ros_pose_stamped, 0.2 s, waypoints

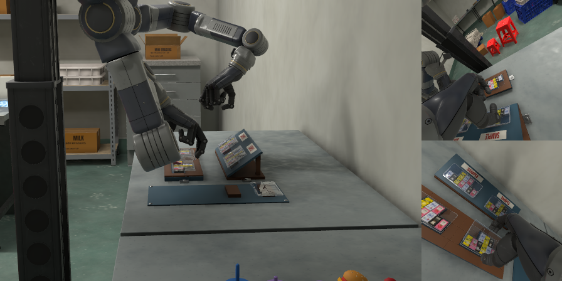R 255 29 56, 0 0 -100, 100 0 0, 58, tips 15 10 124, 24 84 126, 7 83 126, -10 41 59, -21 41 53. L 369 253 133, 0 0 -100, 98 22 0, 13, tips 17 -27 106, 17 -67 107, 7 -43 74, -10 -40 66, -21 -39 59. Base. Camera 191 -1601 407, 8 98 -19, 100 -8 0
right_pose: {position: {x: 0.2550, y: 0.0293, z: 0.0558}, orientation: {x: 0.707, y: 0.707, z: 0.002, w: 0.001}}
right_gripper: {position: 0.0582}
right_thumb: {thumb_x: 0.0150, thumb_y: 0.0103, thumb_z: 0.1245}
right_index: {index_x: 0.0236, index_y: 0.0835, index_z: 0.1255}
right_middle: {middle_x: 0.0067, middle_y: 0.0835, middle_z: 0.1255}
right_ring: {ring_x: -0.0099, ring_y: 0.0414, ring_z: 0.0591}
right_little: {little_x: -0.0214, little_y: 0.0408, little_z: 0.0534}
left_pose: {position: {x: 0.3693, y: 0.2528, z: 0.1329}, orientation: {x: 0.626, y: 0.780, z: 0.002, w: 0.001}}
left_gripper: {position: 0.0128}
left_thumb: {thumb_x: 0.0169, thumb_y: -0.0274, thumb_z: 0.1061}
left_index: {index_x: 0.0173, index_y: -0.0669, index_z: 0.1070}
left_middle: {middle_x: 0.0067, middle_y: -0.0434, middle_z: 0.0737}
left_ring: {ring_x: -0.0099, ring_y: -0.0402, ring_z: 0.0658}
left_little: {little_x: -0.0213, little_y: -0.0394, little_z: 0.0592}
base: {forward: 0.0000, left: 0.0000, turn_left: 0.000}

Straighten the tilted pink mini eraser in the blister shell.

right_pose: {position: {x: 0.2597, y: 0.0166, z: 0.0635}, orientation: {x: 0.707, y: 0.707, z: 0.002, w: 0.001}}
right_gripper: {position: 0.0436}
right_thumb: {thumb_x: 0.0158, thumb_y: 0.0161, thumb_z: 0.1242}
right_index: {index_x: 0.0235, index_y: 0.0805, index_z: 0.1255}
right_middle: {middle_x: 0.0066, middle_y: 0.0804, middle_z: 0.1252}
right_ring: {ring_x: -0.0100, ring_y: 0.0415, ring_z: 0.0590}
right_little: {little_x: -0.0210, little_y: 0.0408, little_z: 0.0533}
left_pose: {position: {x: 0.3376, y: 0.2012, z: 0.1263}, orientation: {x: 0.492, y: 0.870, z: 0.002, w: 0.000}}
left_gripper: {position: 0.0122}
left_thumb: {thumb_x: 0.0169, thumb_y: -0.0278, thumb_z: 0.1055}
left_index: {index_x: 0.0173, index_y: -0.0665, index_z: 0.1076}
left_middle: {middle_x: 0.0067, middle_y: -0.0434, middle_z: 0.0738}
left_ring: {ring_x: -0.0099, ring_y: -0.0402, ring_z: 0.0668}
left_little: {little_x: -0.0219, little_y: -0.0396, little_z: 0.0587}
